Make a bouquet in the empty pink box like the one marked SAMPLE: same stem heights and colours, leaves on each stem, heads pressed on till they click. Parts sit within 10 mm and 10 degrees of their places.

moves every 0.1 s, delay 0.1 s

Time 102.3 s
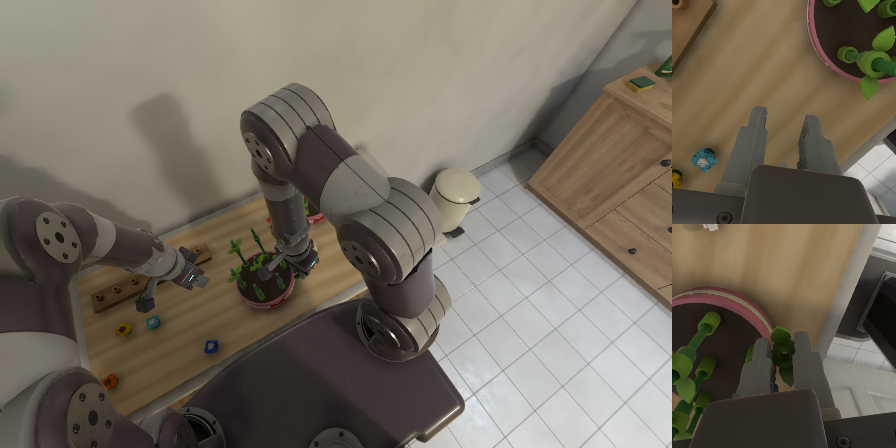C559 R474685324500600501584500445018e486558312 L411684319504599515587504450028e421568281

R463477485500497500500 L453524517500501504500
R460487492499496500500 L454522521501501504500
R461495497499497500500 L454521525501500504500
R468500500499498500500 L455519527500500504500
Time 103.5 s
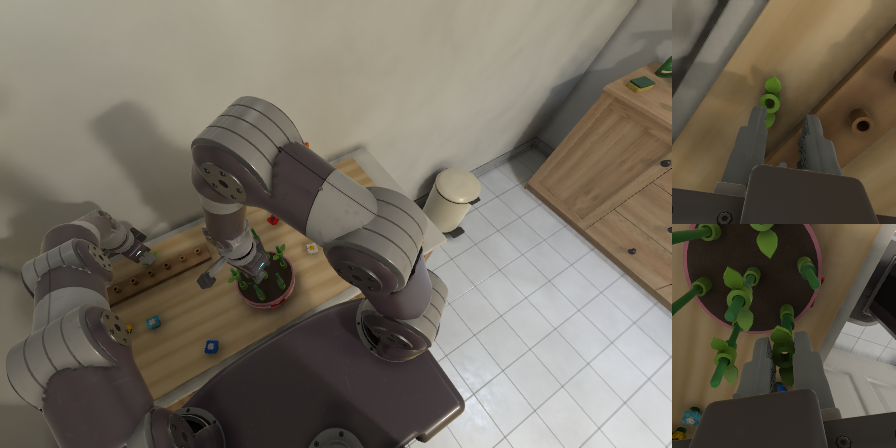C559 R450678318500600500587500451018e479558305 L358709349494599514585513449028e397617293

L499503502
hold
L501499500
L501499499500500501500
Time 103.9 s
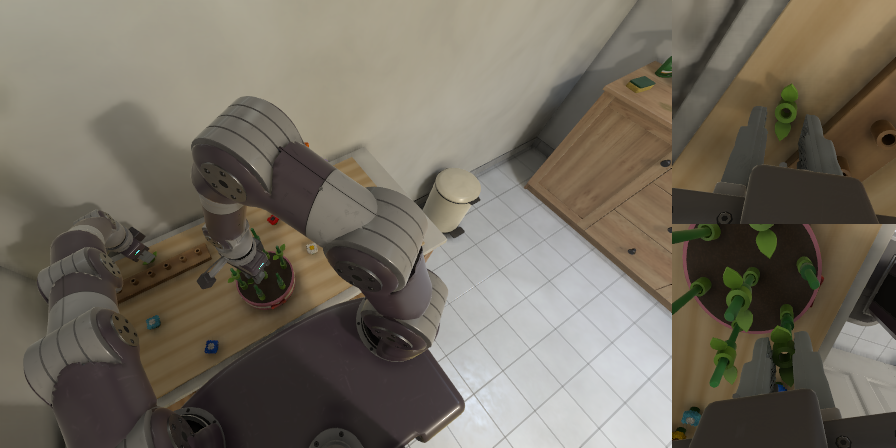C559 R450678319500600500587500451018e479558305 L356711350493599515585514449028e397620294

hold
hold
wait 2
R502499499 L502498500
hold
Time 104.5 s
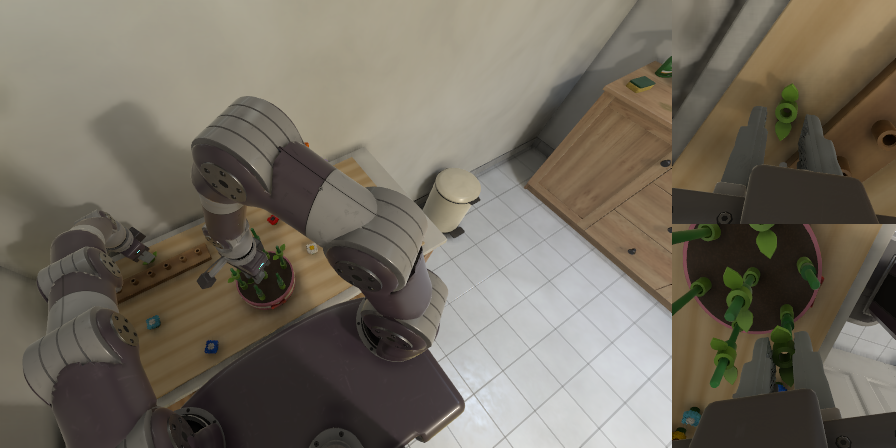C559 R450678319500600500587500451018e479558305 L356711350493599515585514449028e397619294

R502499500 L502498500
hold
hold
hold
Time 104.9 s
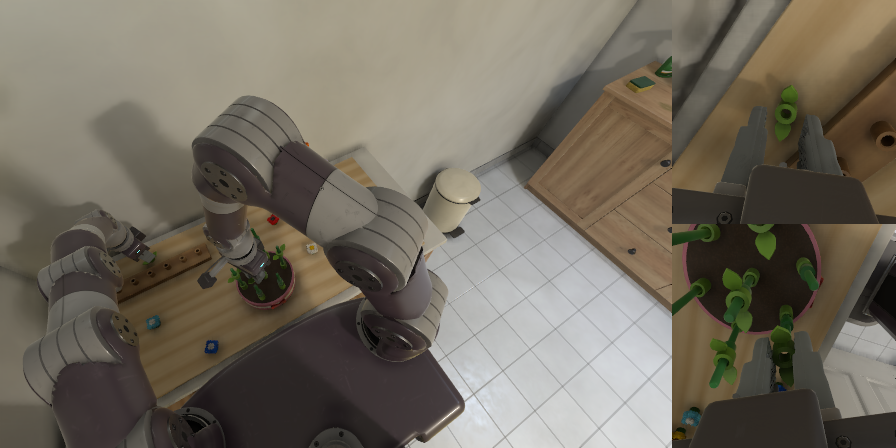C559 R450678319500600500587500451018e479558305 L357711350493599515585514449028e397619294

R499505494 L502505500
R497509490 L503511501500499500500
R496509491 L502514501
R498507494 L501513501
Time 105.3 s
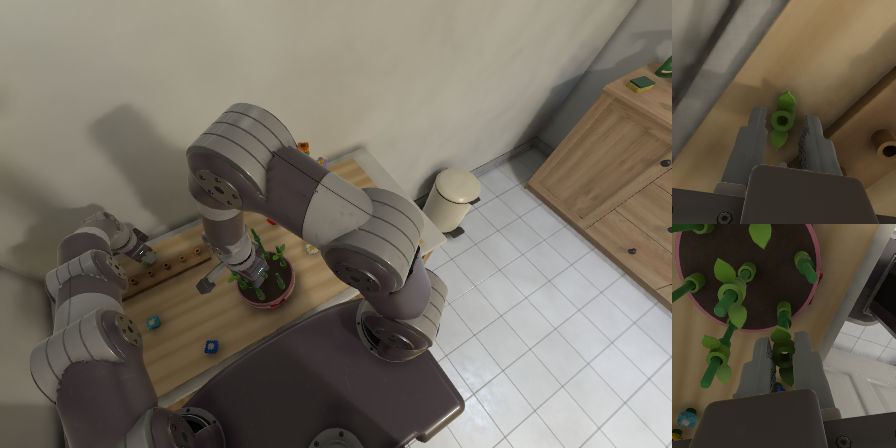C559 R449681316500600500587500451018e477561304 L357715351493599515585514450028e397624294

R500506497 L501510501
R501506499 L501505501
R501507499
R501508499
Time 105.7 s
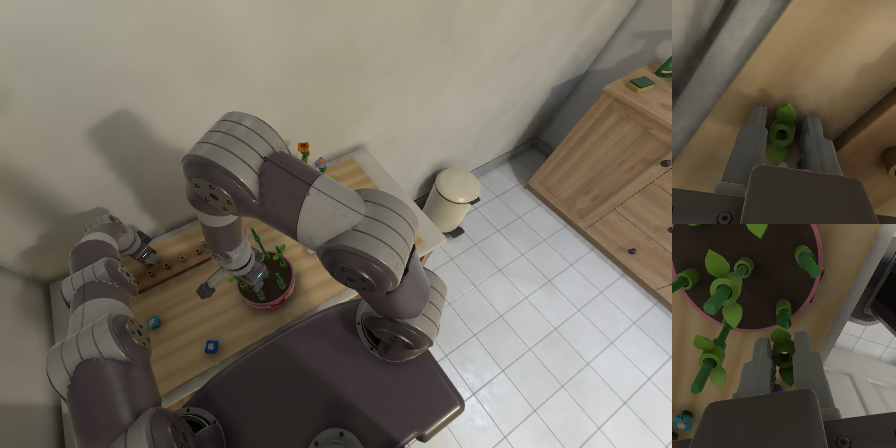C559 R449684315500600500587500451018e475563304 L357718352493599515585514450028e398630294

R501511500
R501515500
R501518500
R502518499
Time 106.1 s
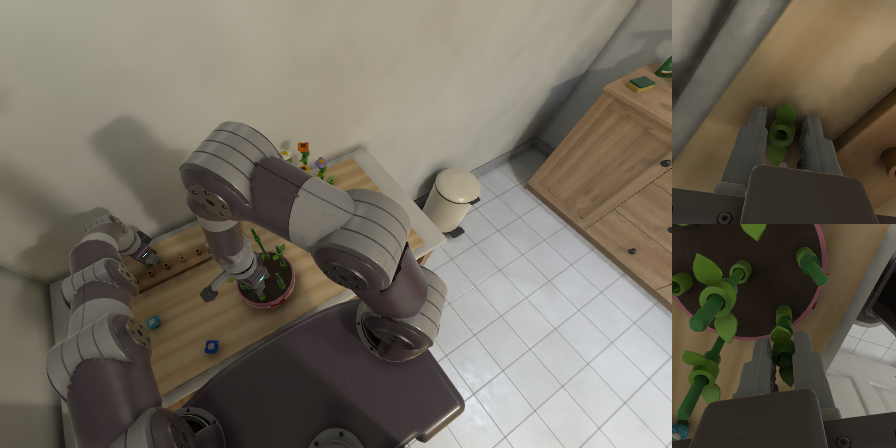C559 R449691315500600500587500451018e471568306 L357718352493599515585514450028e398630294

R501514499
R501509500
R502504500
hold
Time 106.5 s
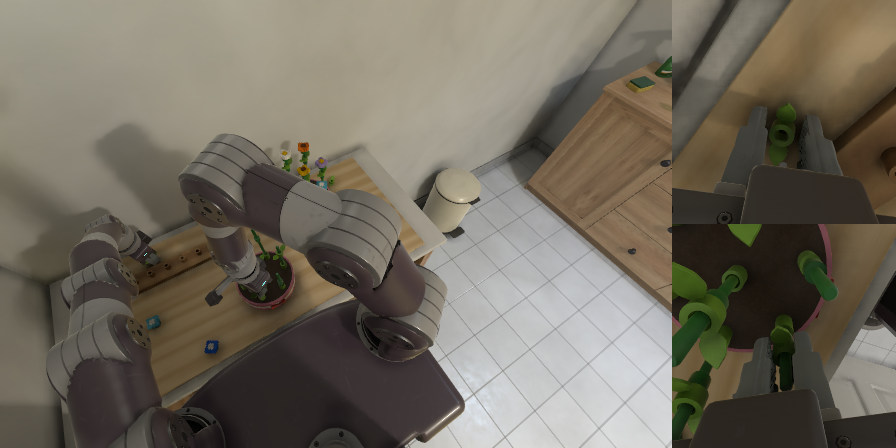C559 R449695315500600500587500451018e470572307 L357718352493599515585514450028e398630294

hold
hold
R501500499500500500510 L501499499500500500472
hold
hold
